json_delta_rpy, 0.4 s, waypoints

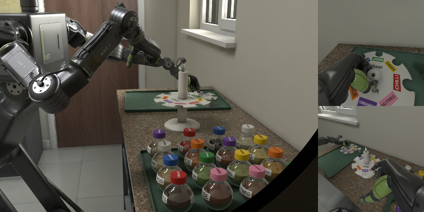R 470 -62 296, -32 47 -82, 83 56 0, 59, tips 15 -4 125, 15 97 125, 6 44 74, -10 40 66, -21 39 59. L 605 582 29, 38 -32 -87, -65 -76 0, 19, tips 15 -22 124, 16 -68 125, 7 -44 69, -9 -40 62, -21 -39 55. Base. Camera 737 -1177 489, -18 94 -29, 98 19 0

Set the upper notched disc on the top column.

{"right": {"position": {"x": -0.3, "y": -0.1, "z": 0.1}, "thumb": {"thumb_x": 0.2, "thumb_y": -0.4, "thumb_z": -0.3}, "index": {"index_x": 0.0, "index_y": 0.2, "index_z": 0.0}, "middle": {"middle_x": 0.0, "middle_y": 0.0, "middle_z": 0.2}, "ring": {"ring_x": -0.1, "ring_y": 0.0, "ring_z": 0.0}, "little": {"little_x": 0.6, "little_y": -0.1, "little_z": -0.5}}, "left": {"position": {"x": -1.8, "y": -30.4, "z": 70.5}, "rotation": {"roll": 0.2, "pitch": 0.1, "yaw": -7.8}, "grip": 0.04, "thumb": {"thumb_x": 3.0, "thumb_y": -35.6, "thumb_z": -13.1}, "index": {"index_x": 5.1, "index_y": 32.6, "index_z": -14.3}, "middle": {"middle_x": 0.1, "middle_y": 0.0, "middle_z": -4.9}, "ring": {"ring_x": -0.2, "ring_y": -1.0, "ring_z": -4.5}, "little": {"little_x": -0.4, "little_y": -1.6, "little_z": -3.2}}, "base": {"forward": -0.1, "left": -0.3, "turn_left": 0.0}}
